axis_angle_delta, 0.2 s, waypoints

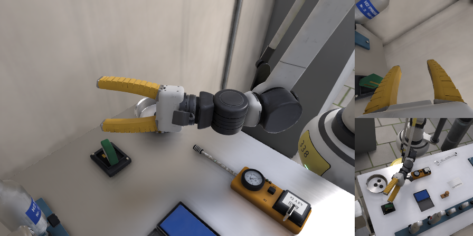R 725 57 172, 99 -10 1, -4 -31 95, 74. Camera 591 448 492, -4 -73 -68, -100 4 2

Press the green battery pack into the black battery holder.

position: -0.2 -0.1 0.0; rotation: -0.79 0.07 0.61 9.1; gripper: 7.4
